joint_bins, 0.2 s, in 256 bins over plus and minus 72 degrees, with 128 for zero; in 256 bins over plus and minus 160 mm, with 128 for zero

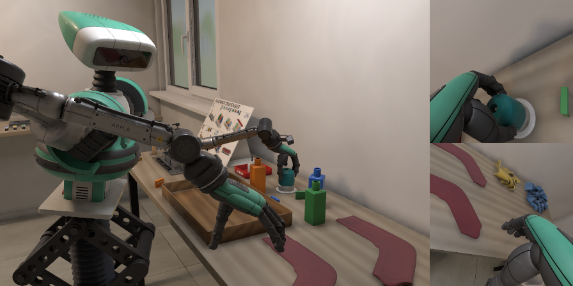R joints 46 128 -51 124 108 -32 6, 383 -461 196, 0 0 -100, 100 0 0, 96, tips 15 -12 123, 21 106 124, 4 106 125, -13 107 122, -28 104 102. L joints 51 27 -31 80 11 -86 53, 647 280 64, 0 1 -100, -83 -56 -1, 51, tips 15 -13 124, 24 -78 125, 6 -80 125, -10 -40 58, -21 -40 52. Torso joints 224. Base. Camera 292 -1121 556, 6 97 -25, 100 -6 -2

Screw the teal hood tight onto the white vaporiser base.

128 128 128 128 128 128 128 255 128 128 128 128 128 128 128 128 128 128 128 128 128 128 128 125 138 131 130 158 147 83 97 128 128 128 128 128 128 128 128 128 127 127 127 128 128 128 128 128 128 128
